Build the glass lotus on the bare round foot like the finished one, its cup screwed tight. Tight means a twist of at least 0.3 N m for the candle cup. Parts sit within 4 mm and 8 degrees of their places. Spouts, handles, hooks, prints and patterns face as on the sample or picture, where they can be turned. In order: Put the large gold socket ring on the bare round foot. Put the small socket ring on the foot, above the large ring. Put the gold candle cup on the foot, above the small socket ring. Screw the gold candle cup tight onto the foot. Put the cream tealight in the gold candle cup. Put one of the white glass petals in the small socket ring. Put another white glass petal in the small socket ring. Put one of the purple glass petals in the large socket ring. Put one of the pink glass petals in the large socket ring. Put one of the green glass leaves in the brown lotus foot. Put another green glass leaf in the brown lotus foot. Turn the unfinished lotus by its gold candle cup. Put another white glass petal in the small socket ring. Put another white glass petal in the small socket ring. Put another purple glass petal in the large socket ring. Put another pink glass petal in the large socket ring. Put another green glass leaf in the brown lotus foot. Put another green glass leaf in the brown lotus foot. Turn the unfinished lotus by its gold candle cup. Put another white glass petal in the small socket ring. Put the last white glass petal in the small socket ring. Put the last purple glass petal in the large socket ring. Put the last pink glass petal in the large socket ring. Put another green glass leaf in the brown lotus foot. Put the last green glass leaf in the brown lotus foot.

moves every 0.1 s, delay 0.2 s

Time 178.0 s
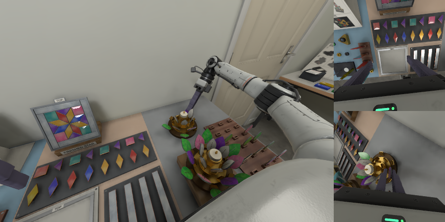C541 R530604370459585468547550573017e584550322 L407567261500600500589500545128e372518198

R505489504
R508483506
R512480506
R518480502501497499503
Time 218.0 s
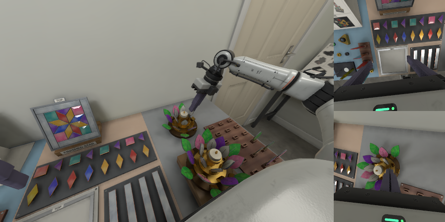C541 R531596360469595503585526546002e607541308 L407567261500600500589500545128e372518198

R499504499
R499504500
R499505500
R499505500
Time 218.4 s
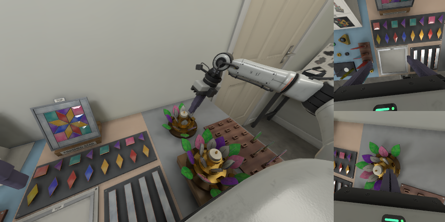C541 R531597360469595503585526546002e607542308 L407567261500600500589500545128e372518198

R499504499
R499503499
hold
hold
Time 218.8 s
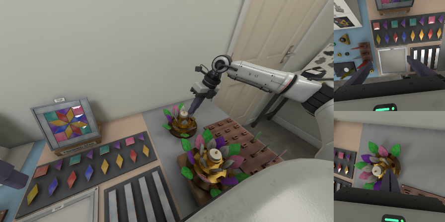C541 R530599360469595503585526546002e607542309 L407567261500600500589500545128e372518198

R500500500
hold
hold
hold
R500500500500500500513
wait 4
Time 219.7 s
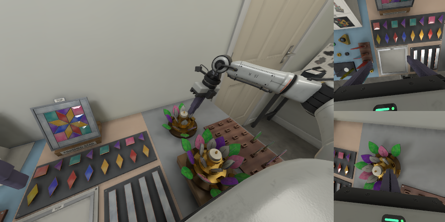C541 R530599360469595503585526546006e607542309 L407567261500600500589500545128e372518198

hold
R501498500
R503492500
R505485499
R507480498
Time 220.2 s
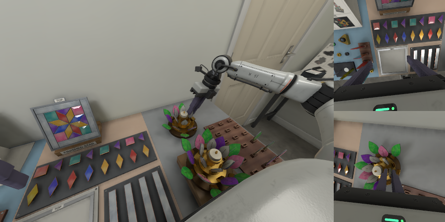C541 R530598360469595503585526546015e607542308 L407567261500600500589500545128e372518198

R511479495500499499505
R517483490500495499500
R525488482499489498500
R533492474499480496500
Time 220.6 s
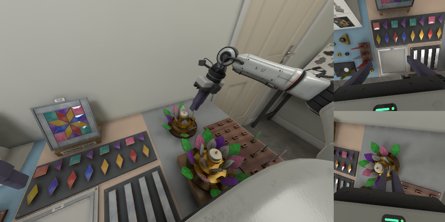C541 R535590358470595503584525547015e610540306 L407567261500600500589500545128e372518198

R539496469500473494500
R542500466501469494500
R542502465502468494500
R542503466502468494500
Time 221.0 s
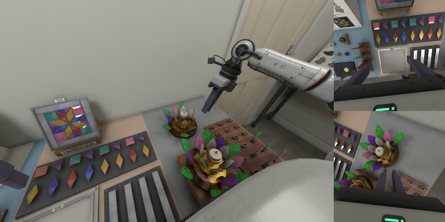C541 R552587345478597493562519576020e618538297 L407567261500600500589500545128e372518198

R542504466503467494500
R542505467504467494500
R542505467504468495500e517494459
R541507468504468496500
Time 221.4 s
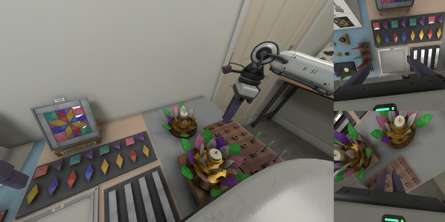C541 R570589330491599491520510597020e626534281 L407567261500600500589500545128e372518198

R540509469505468497500
R538511470505470497500
R533513474504476498500
R525516481502485499500e501500461
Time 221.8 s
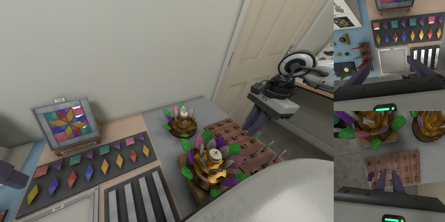C541 R586592318498600496479503598020e632532258 L407567261500600500589500545128e372518198

R516519487501492499500
R507522494
R502523498
R500520500
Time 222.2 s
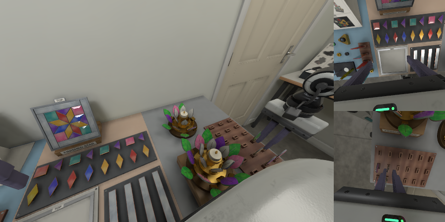C541 R595600310500600500460500592020e632531245 L407567261500600500589500545128e372518198

R500514500
R500506500
hold
R500500501
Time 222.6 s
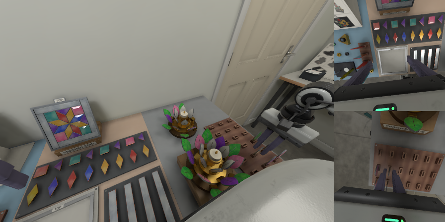C541 R595607310501600499460501592020e632530246 L407567261500600500589500545128e372518198

hold
hold
R500500500500500500480
hold
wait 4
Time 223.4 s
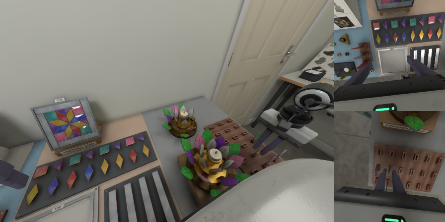C541 R595607310501600499460501592016e632531246 L407567261500600500589500545128e372518198

R500499500
R500493500
R499486500
R494481503500504500500
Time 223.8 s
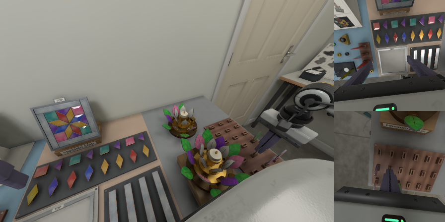C541 R595607310501600499460501592002e632530246 L407567261500600500589500545128e372518198

R486479508499509500500e501506519
R478481513497520499500
R472484516496533499500
R467488517496541500500
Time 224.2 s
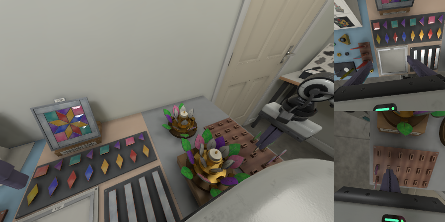C541 R591599313501600499470502595002e632532254 L407567261500600500589500545128e372518198

R465490518496544500500
R466491519496545501500
R465492519497545502500
R464493519497545503500
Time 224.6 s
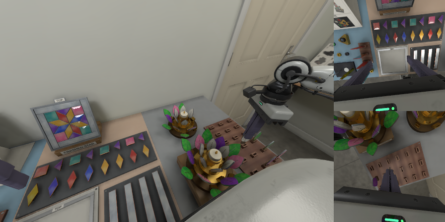C541 R577593320499600492530508595002e629533274 L407567261500600500589500545128e372518198

R464493520497544503500
R465494521498544503500
R465495521499545504500
R465496521499545504500
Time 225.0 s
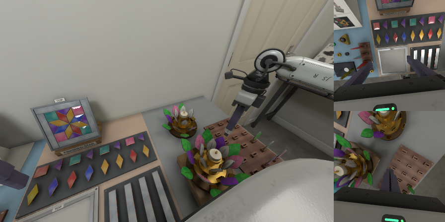C541 R561590329489599491582514556002e624536287 L407567261500600500589500545128e372518198

R465496522500544504500
R465498523501543505500
R466500523501543505500
R468503521501535504500e485502520
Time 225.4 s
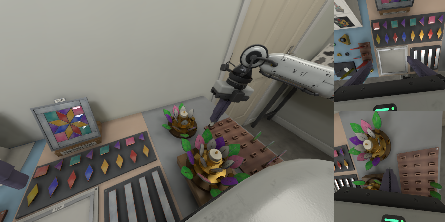C541 R546588338480598501598520494002e618538296 L407567261500600500589500545128e372518198

R471508519501526502500e484502521
R479512513501515501500
R489513507501506501500
R497509502
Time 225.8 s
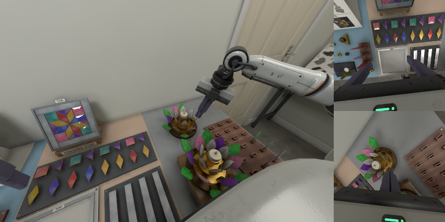C541 R533591347479597512584524451002e612539304 L407567261500600500589500545128e372519198

hold
R500501500
hold
hold
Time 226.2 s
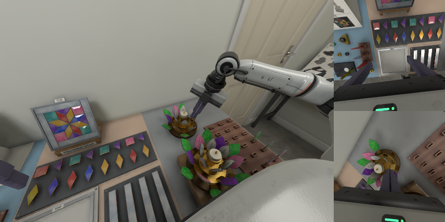C541 R531594348478597513582525449002e611540304 L407567261500600500589500545128e372518198

R500501500
R500502501
R500504501
R499505501
R498505501
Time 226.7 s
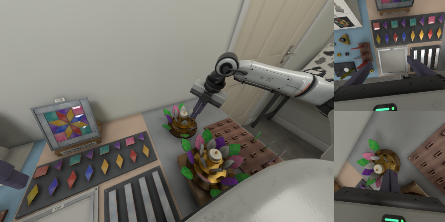C541 R531595348478597513582525449002e611540304 L407567261500600500589500545128e372518198

R499505501501500500500
R499505501
R499505500
R499505501
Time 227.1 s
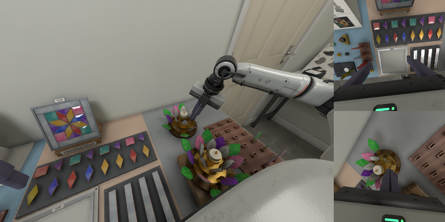C541 R530597349478597514582526449002e611541304 L407567261500600500589500545128e372518198

R499505501
R499504500
hold
hold
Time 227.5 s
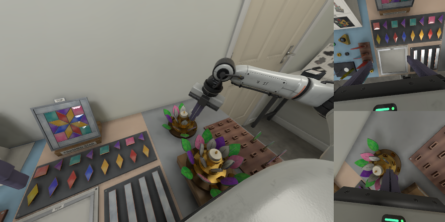C541 R530599349478597514582526449002e611541305 L407567261500600500589500545128e372518198

R500500501
hold
hold
hold
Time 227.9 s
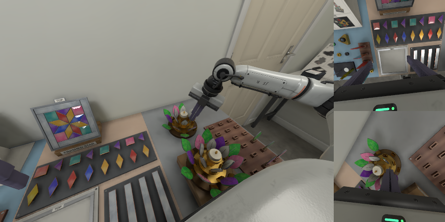C541 R530599349478597513582525449002e611541305 L407567261500600500589500545128e372518198

R500500500501500500513
hold
hold
hold
hold
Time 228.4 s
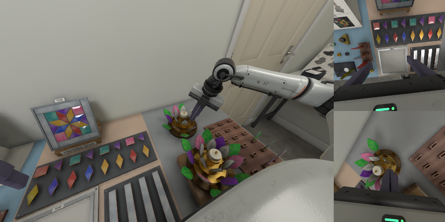C541 R530599349478597514582526449002e611541305 L407567261500600500589500545128e372518198

hold
R500499500
R502493499499500500500
R503485498
R506480496
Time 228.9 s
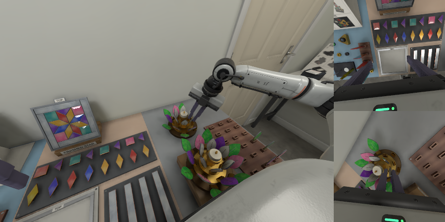C541 R530597349478597513582526449015e611541304 L407567261500600500589500545128e372518198

R509478493500498500505
R517482488500492499500
R526487482500483498500
R533492477501471496500
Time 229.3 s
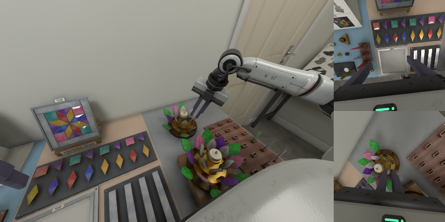C541 R535589346478597512585525454019e614539301 L407567261500600500589500545128e372518198

R537495474501462495500
R538499473502457495500
R539500473502456496500
R539501473503455496500
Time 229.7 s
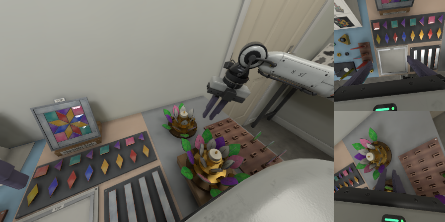C541 R548586336480598505598521495020e623536289 L407567261500600500589500545128e372518198

R539502474504455497500
R539503474505455498500e514497459
R539504475505455498500e511499459
R538504474505455499500e509499456
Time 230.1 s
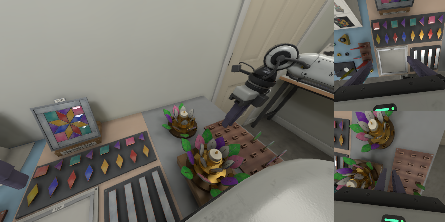C541 R565587325484599498580514558020e630533271 L407567261500600500589500545128e372518198

R538505474505455500500e506501455
R538505474505455501500
R537507474504455502500
R536509474504457503500
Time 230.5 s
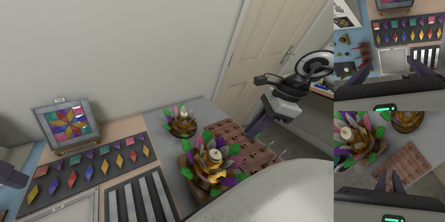C541 R582589314486599497527507596020e633534251 L407567261500600500589500545128e372518198

R535511475503462503500e496509463
R528514479502473502500
R519517485501484501500
R509521491
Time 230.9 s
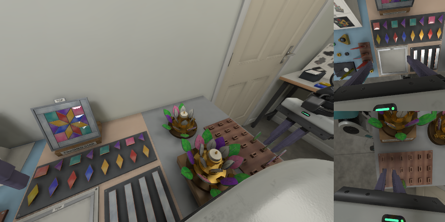C541 R597593302484598494469501595020e631537235 L407567261500600500589500545128e372518198

R501523495500498499500
R498521498
R497516499
R498509500
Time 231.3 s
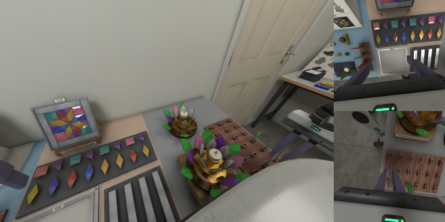C541 R600602299485599492460501591020e630537231 L407567261500600500589500545128e372518198

hold
hold
R500499500500500500480
Re501503500
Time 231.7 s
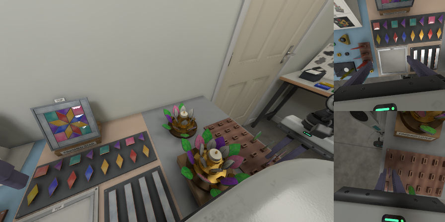C541 R600606299485599493460501592020e630537231 L407567261500600500589500545128e372518198

hold
hold
hold
hold
hold
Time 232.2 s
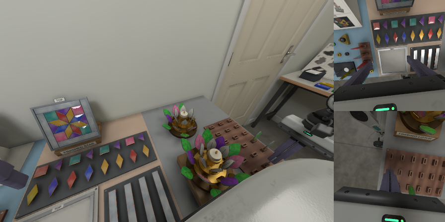C541 R600605299485599493460501592002e630537231 L407567261500600500589500545128e372518198

R500495500
R500488500
R497483504
R492482510499501500500
R485484519498504499500
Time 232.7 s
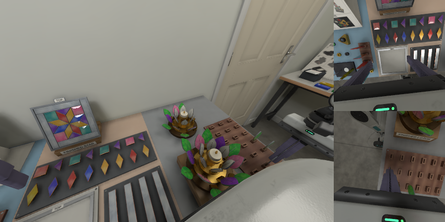C541 R600602299485599493460501592002e630537232 L407567261500600500589500545128e372518198

R478487528496508499500e506497547
R472490535494512498500e504499560
R468493539493515498500e499499565
R466495540492516498500e492500568
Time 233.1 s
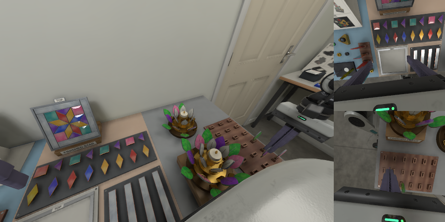C541 R592595308486598489468506594002e633535251 L407567261500600500589500545128e372518198

R466497540492517498500
R465498541492517498500
R465498541492517499500
R465498541492517500500
